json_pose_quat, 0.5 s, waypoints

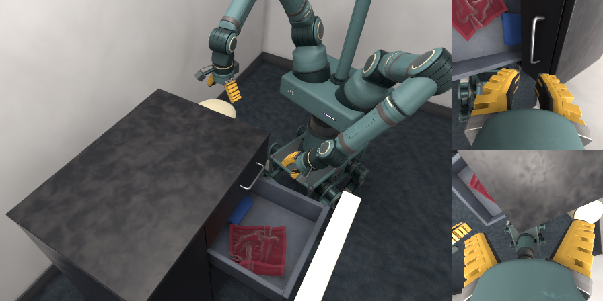R 571 -106 441, 0 0 -100, 0 -100 0, 87. L 496 174 241, 15 -60 -79, 13 -77 62, 26. Camera 1143 607 1146, -43 -53 -74, -77 64 -1
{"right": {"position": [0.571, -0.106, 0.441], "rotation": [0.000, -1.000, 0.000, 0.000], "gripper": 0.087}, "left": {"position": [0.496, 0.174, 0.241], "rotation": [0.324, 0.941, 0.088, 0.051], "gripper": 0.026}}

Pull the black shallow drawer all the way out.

{"left": {"position": [0.533, 0.082, 0.118], "rotation": [0.529, 0.832, 0.141, 0.089], "gripper": 0.025}}
